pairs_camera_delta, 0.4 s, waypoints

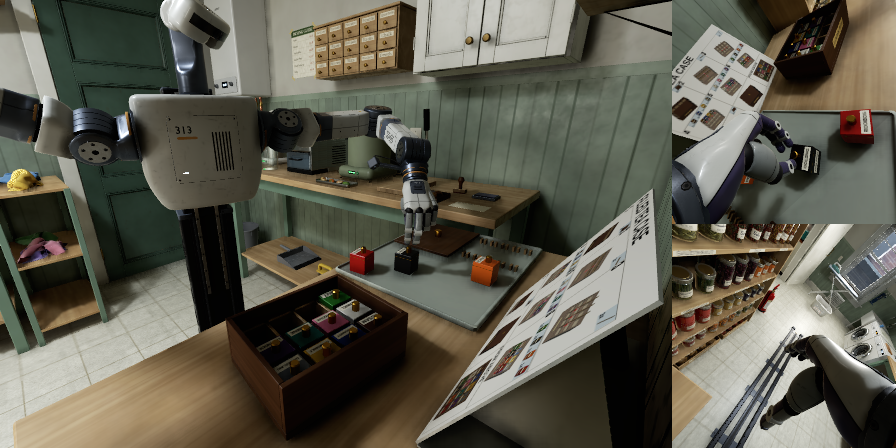R -495 -76 310, 1 95 32, -57 27 -78, 96, tips 15 -12 123, 21 106 124, 4 106 125, -13 107 122, -28 104 102. L 182 32 767, 2 95 32, 4 -32 95, 17, tips 15 -31 125, 24 -62 125, 6 -62 125, -10 -40 66, -22 -39 59. Base. Camera 376, -1 -95 -32

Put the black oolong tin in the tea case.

L: position x=-1 y=+15 z=+4 grip=-2 thumb thumb_x=+0 thumb_y=-3 thumb_z=+0 index index_x=-1 index_y=+2 index_z=+0 middle middle_x=+0 middle_y=+2 middle_z=+0 ring ring_x=+0 ring_y=+0 ring_z=+0 little little_x=+0 little_y=+1 little_z=-1 | base forward=+0 left=+0 turn_left=+0.0
